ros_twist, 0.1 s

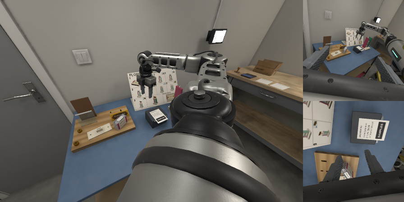R 316 -543 223, 0 -1 -100, -95 32 0, 52. L 375 247 496, 7 -98 -16, -99 -8 7, 110. Base. Head -66 37. Camera 76 -79 560, 33 -73 -60, -91 -41 0

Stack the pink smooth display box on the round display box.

right_twist: {linear: {x: 0.149, y: 0.155, z: -0.076}, angular: {x: -0.01, y: 0.01, z: 0.27}}
right_gripper: {position: 0.052}
left_twist: {linear: {x: 0.000, y: 0.000, z: 0.000}, angular: {x: 0.00, y: 0.00, z: 0.00}}
left_gripper: {position: 0.110}
cmd_vel: {linear: {x: 0.000, y: 0.000}, angular: {z: 0.00}}
head: {pan: 0.00, tilt: 0.00}
